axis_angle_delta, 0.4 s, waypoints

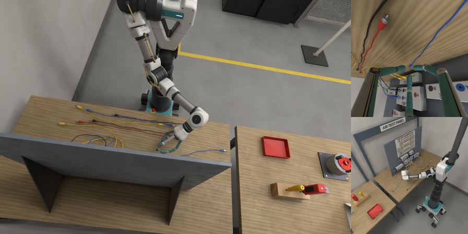R 581 45 886, 43 -59 -68, 90 28 33, 25, tips 0 -19 199, 16 9 199, -16 9 199. Base. Camera 911 23 1964, -45 7 -89, -10 99 13

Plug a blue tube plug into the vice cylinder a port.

position: 7.5 -10.2 -3.2; rotation: 0.00 0.01 -1.00 15.8; gripper: 2.5; index: 0.0 0.0 0.0; middle: 0.0 0.0 0.0
